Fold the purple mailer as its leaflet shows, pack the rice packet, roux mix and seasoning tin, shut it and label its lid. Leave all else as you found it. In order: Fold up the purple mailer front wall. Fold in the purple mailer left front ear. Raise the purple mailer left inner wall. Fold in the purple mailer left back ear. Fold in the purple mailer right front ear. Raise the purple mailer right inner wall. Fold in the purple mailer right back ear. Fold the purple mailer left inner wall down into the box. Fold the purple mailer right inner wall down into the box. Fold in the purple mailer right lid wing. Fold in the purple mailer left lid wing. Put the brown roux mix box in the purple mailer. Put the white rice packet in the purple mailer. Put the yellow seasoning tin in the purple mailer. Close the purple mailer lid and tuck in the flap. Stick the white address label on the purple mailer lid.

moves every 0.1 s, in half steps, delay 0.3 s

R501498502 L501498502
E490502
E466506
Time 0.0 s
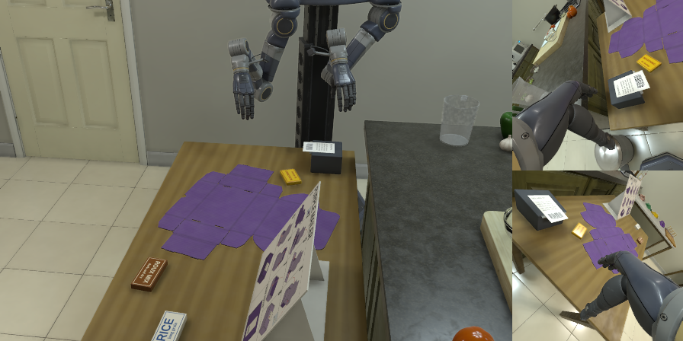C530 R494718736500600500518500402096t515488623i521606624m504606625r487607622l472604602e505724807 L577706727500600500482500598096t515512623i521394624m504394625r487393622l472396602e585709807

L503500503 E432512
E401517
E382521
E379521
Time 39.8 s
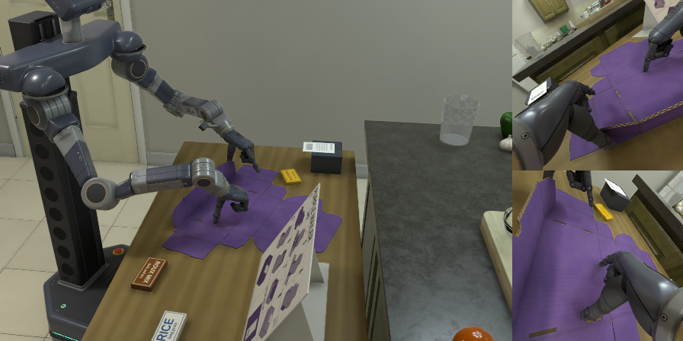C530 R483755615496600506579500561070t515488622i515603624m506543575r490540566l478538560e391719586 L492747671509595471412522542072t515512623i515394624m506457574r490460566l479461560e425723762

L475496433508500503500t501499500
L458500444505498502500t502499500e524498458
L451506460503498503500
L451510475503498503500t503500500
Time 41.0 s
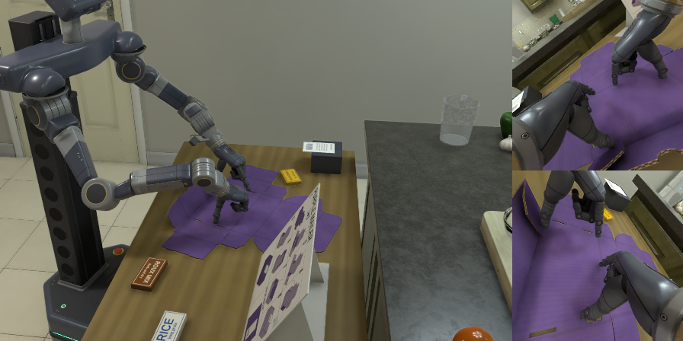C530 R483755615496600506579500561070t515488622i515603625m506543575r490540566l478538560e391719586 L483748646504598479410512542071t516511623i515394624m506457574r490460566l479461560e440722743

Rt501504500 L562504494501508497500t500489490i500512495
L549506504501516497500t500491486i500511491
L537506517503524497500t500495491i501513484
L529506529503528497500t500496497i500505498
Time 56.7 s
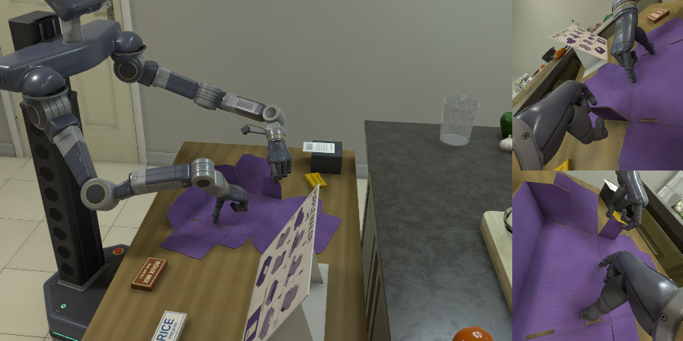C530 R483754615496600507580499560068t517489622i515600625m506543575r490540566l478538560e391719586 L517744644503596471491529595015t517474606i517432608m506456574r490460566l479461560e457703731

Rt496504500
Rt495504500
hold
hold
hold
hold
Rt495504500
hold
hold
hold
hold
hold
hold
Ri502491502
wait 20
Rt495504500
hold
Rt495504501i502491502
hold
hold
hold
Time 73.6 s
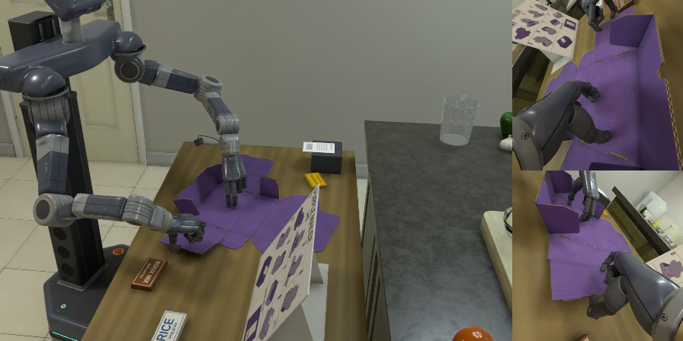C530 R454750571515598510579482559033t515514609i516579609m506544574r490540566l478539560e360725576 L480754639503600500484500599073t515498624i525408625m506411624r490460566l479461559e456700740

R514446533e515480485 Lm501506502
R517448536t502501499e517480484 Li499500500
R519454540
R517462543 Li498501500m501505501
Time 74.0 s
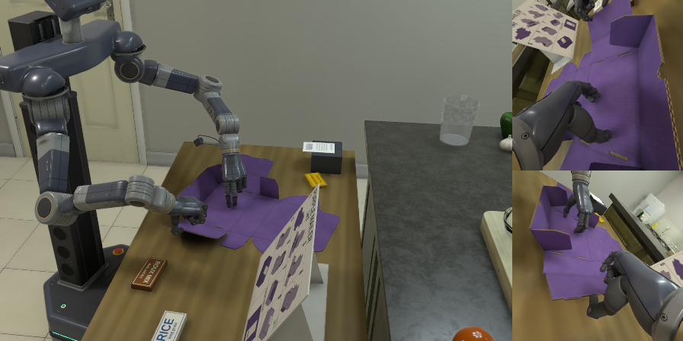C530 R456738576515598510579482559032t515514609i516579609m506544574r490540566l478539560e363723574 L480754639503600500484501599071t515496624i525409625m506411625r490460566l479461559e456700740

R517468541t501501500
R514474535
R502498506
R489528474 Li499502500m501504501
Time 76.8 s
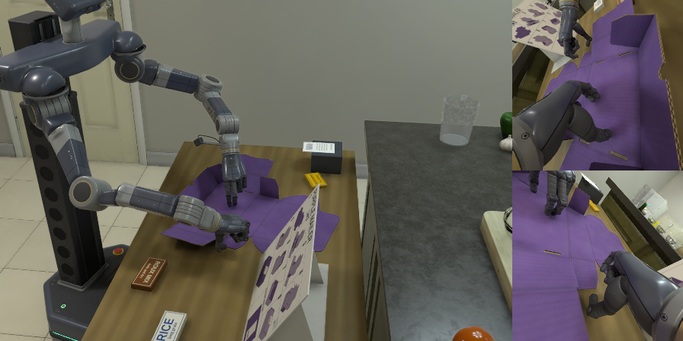C530 R486754576515598510579482559032t516514608i516579609m506544574r490540566l478539560e388712576 L480754640503600501483500599069t515495625i523410625m506411625r490460566l479461559e456700740

R505508513 Lt499503500
R506502515 Lm500496502
R506502515 Li501501500
R504502509
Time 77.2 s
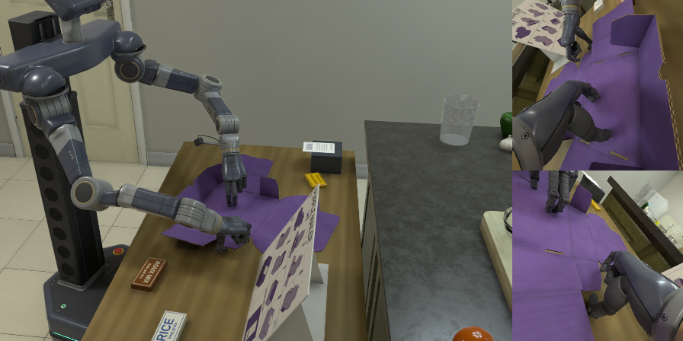C530 R487757577515598510579482559032t516514608i516579609m506544574r490540566l478539560e388713577 L480754640503600500483500599069t515495625i524411625m506411625r490460566l479461559e456700740

Lt499503499
R502494506 Lm500495502
R503486507t501501500
R504476509t501502500 Lt501500500
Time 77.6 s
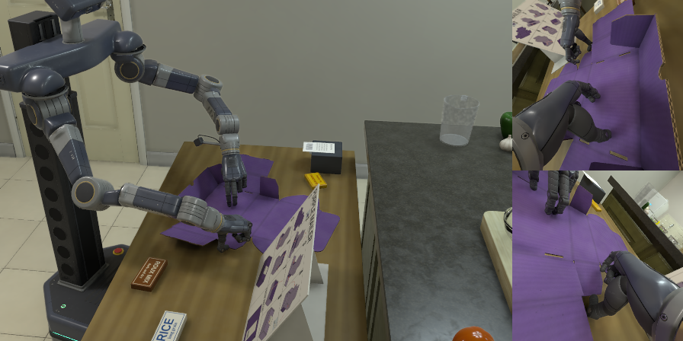C530 R488757579514598510579483559033t515513608i516579609m506544574r490540566l478539560e389713578 L480754640503600500483500599070t515496625i524411625m506411625r490460566l479461559e456700740

R505470511 Lm500494502
R507468517 Lt501499501
R508466520t503503499 Lt501498501
R510468524 Li501500501
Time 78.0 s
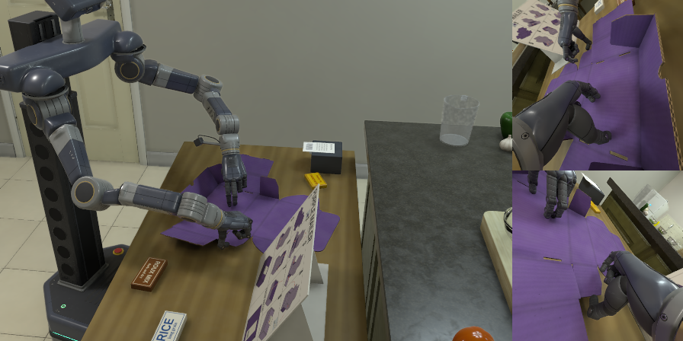C530 R488754580515598510579483559033t514513609i516579609m506544574r490540566l478539560e389713577 L481754640503600500483501599072t514498624i524411625m506411625r490460566l479461559e456700741

R511472528t504503499 Lm500493502
R514478533t505503499 Lt501498500
R514484535 Lt501498500
R517490541 Lm500493501
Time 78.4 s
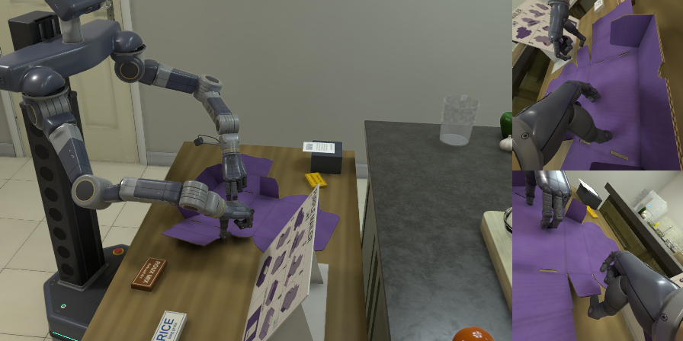C530 R489746583515598509579483559033t513514608i516579609m506544574r490540566l478539560e389711577 L481754640503600500483500599071t515497625i524411626m506411625r490460566l479461559e456700741

R518498544t503504499i500496499
R518510549504500498500t502511499i501488499e508506510 Lt501498500i501500500m500492501
R519520553507500495500t501505500i501494498r500500499l500500499 Lt501498500
R518530549509500490500t500511498i502487495m500500497r500500497l501501498
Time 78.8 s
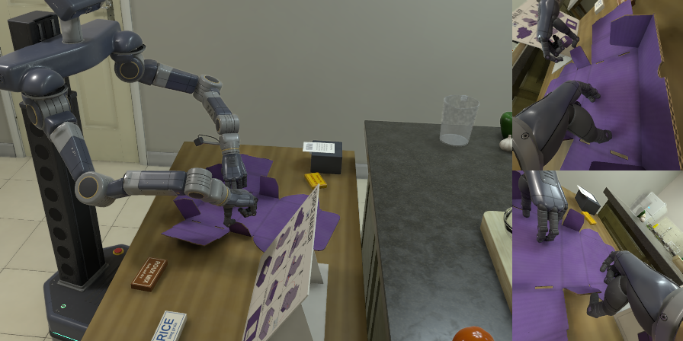C530 R492741589515598509579483559030t516516607i516579609m506544574r490540566l478539560e392709577 L481754640503600500483501599071t515497625i524410626m506411625r490460566l479461559e456700741

R517534543510500487500t500517494i503482491l501500497
R515528537508500488500t501519493i503483492m500500497r500500497l501501497
R511528532505500491500t502511496i502491497m500500497r500500497 Li501502500
R507530523t500487504i498511506m500500502r500500502l500500502
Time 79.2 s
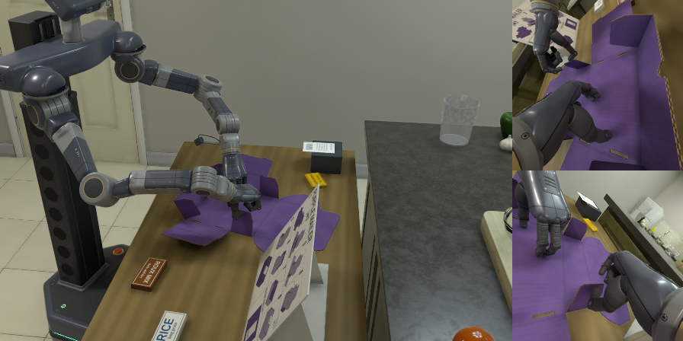C530 R497744601519597514578476558013t517527605i518567605m506544572r490540564l479539558e393712581 L481754640503600500483500599072t515496624i524409626m507410625r490460566l479461559e456700741

R504534516t499484506m500500502r500501503l500500502
R501534508t499483506i497511506 Li500502500
R498530505t500489504m500500503r500500502l500500502 Lt500498500
R498518501
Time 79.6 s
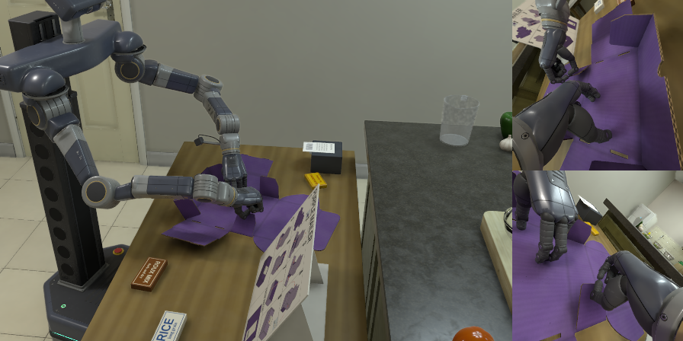C530 R499750607524596517576471558001t518535603i519560604m506543571r490540563l479540557e392717585 L481754640503600500483500599072t515496624i524409625m507410625r490460566l479461559e456700741

Rm500500502 Li500503500
R495490493t500497501 Lm500493502
R491472484
R488458470t500499500
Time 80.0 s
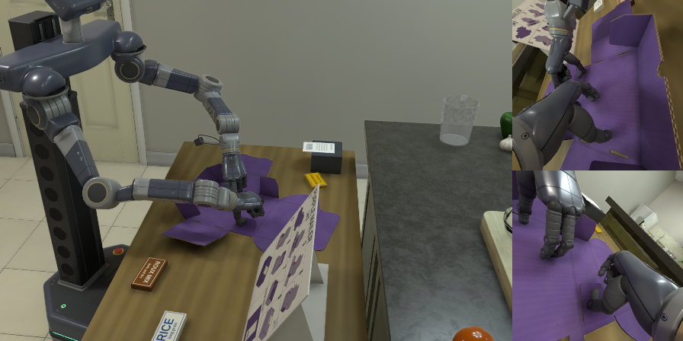C530 R499755608524596517576471557017t517523607i517567608m506543574r490540566l479540559e392718587 L481754640503600500483500599072t515496624i524409625m506410625r490460566l479461559e456700740

R484456461t500501500
R479464450t500503500e487486473
R476478443t500504499e485486474 Li501503501
R477490444t500504499e485492480
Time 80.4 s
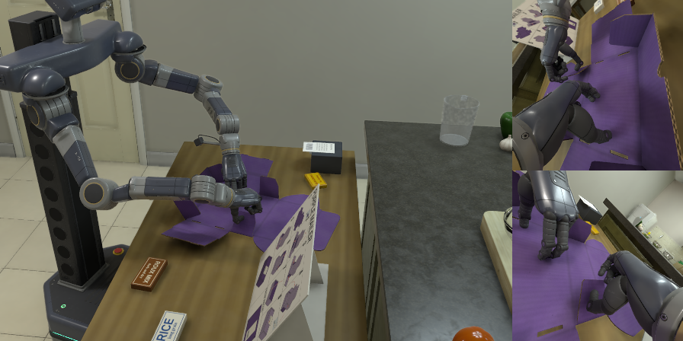C530 R497748604524596517576471558019t517521607i517568608m506543574r490540566l479540560e391717584 L481754640503600500483500599072t515497624i524410625m506410625r490460566l479461559e456700740

R481498454
R489502472 Lt500497501m500492502
hold
hold
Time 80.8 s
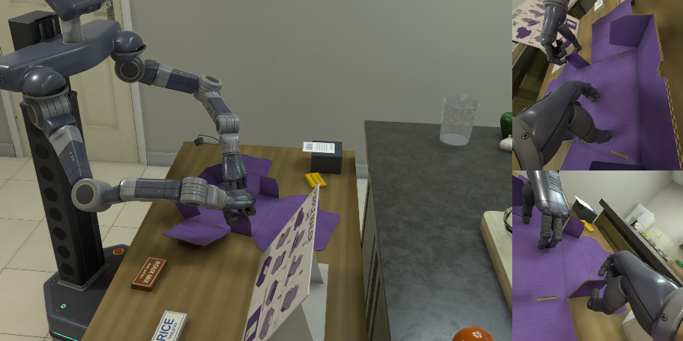C530 R492744592524596517576471557015t517525607i517568608m506543574r490540566l479540560e388715579 L481754640503600500483501599072t515497624i524410625m506410625r490460566l479461559e456700741

hold
Li501503500
hold
Lm500491502
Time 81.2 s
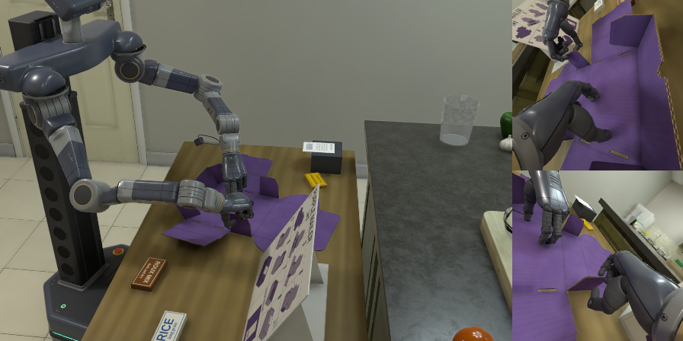C530 R491744590524596517576471558014t517526606i517568608m506543574r490540566l479540560e387715578 L481754640503600500483500599071t515496625i524410626m506410625r490460566l479461559e456700740

hold
Lt500497500i500503501
hold
Lt500498499
R500502500
R501502502498496501500 Li500504500
R504502500494490502500
R508502499489484505500
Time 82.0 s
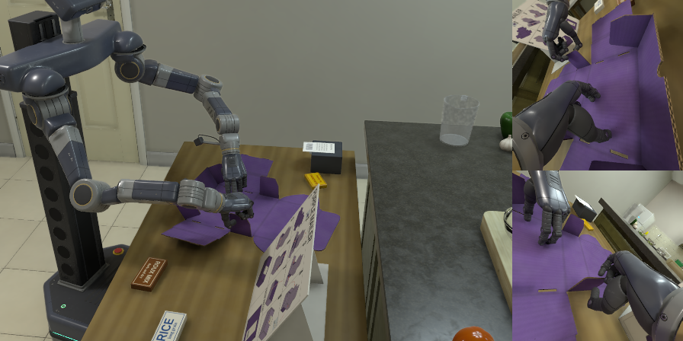C530 R491744590524596517576471558014t517526606i517568608m506543574r490540566l479540560e387715578 L481754640503600500483501599071t515496624i524410626m506410625r490460566l479461559e456700741

R511502500483478505500
R511502500480474504500t500504500i500495500 Lt500499501
R511502500482474503500
R510502498482476503500i500495500 Li499503500
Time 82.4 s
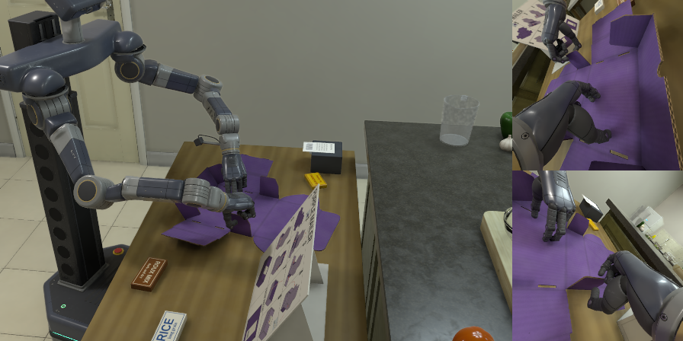C530 R492744590520597513571476566014t517526606i517568608m506543574r490540566l479540560e390712578 L481754640503600500483501599070t515496624i524410626m506410625r490460566l479461559e456700741

R508502499483478501500t500502500i501495500
R506502500489484500500t500502500i501495500
Rt500502500i501495500 Lt501500500m501490501
Rt500503500i500495500
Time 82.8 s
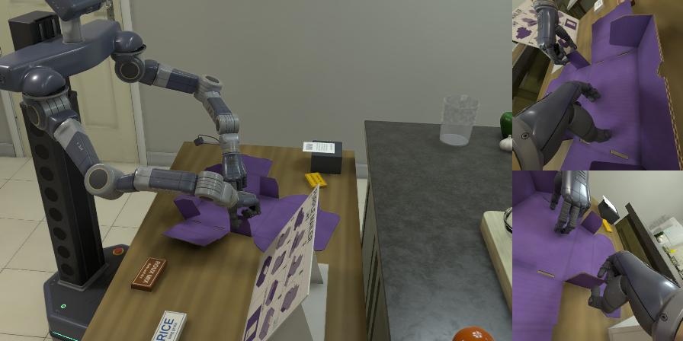C530 R494745589517599502558488581008t517530606i518563608m506543574r490540566l479540560e398704579 L481754640503600500483500599070t515496625i524410625m506410625r490460566l479461559e456700741

R500502500500500500500t500504500i500495500
Rt500504500i500495500 Lt501501500
Rt500504500i501495500
Rt500503500
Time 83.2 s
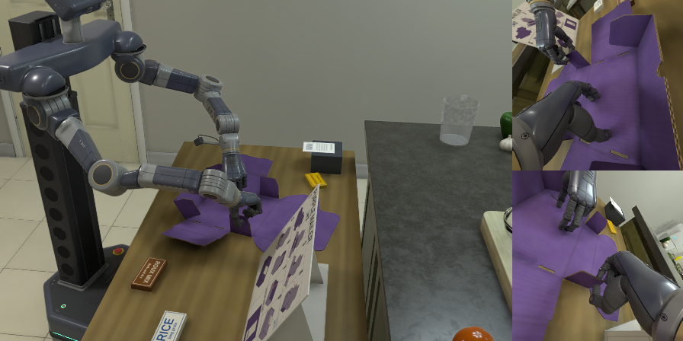C530 R495745589517599500553491584002t517533607i518557608m506543574r490540566l479540560e401702580 L481754640503600500483500599070t515495625i524410625m506410625r490460566l479461559e456700740

Rt500503500
R490494502497500499500t500500499i500498499 Lt500502500i500502500
R477486507494502496500t501503497i501495496m500500498r500500498l500500499
R471484514493506494500t501507495i501492494m500500497r500500497l500500497
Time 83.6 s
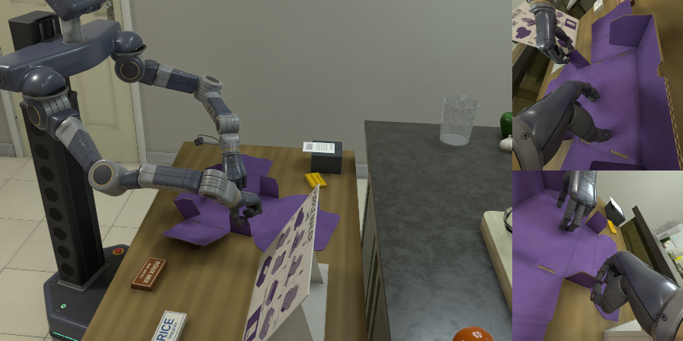C530 R495745589517599500553491584000t517536607i519552609m506543574r490540566l479540560e401702580 L481754640503600500483500599070t515495625i524410625m506410625r490460566l479461559e456700740

R469486519493508494500t502509495i502491494m500500497l501500497e455530480 Lm501490502
R469490524491512495500t502509495i502491494m500500497r500500497
R470494527492518497500m500500497r500500497l501501498 Lt501503500
R472498533494520496500t502509495i502491494m500500497l500500498 Lt502502500
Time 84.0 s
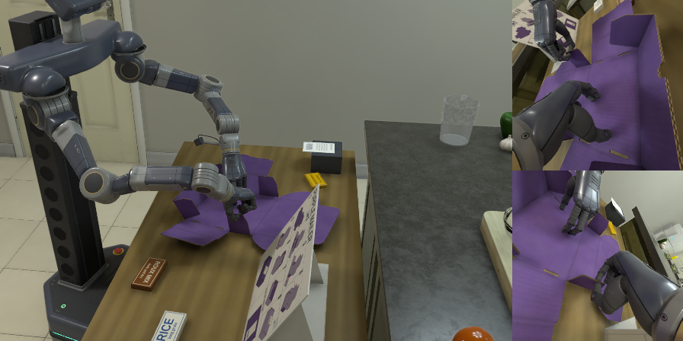C530 R490742591520598495555493583000t517537606i519551608m506543572r490540564l478540558e395706578 L480754640503600500483500599070t514495624i524410625m507410625r490460566l479461559e456700740

R473504535494522496500m500500497r500500497l500500498
R475508534492524497500m500500497r500500497l500500498 Lt502500500i499499501m498494502
R478514535492524497500
R478522535492522497500i502490494m500500497r500501498l500501498 Lt502498500m497498502
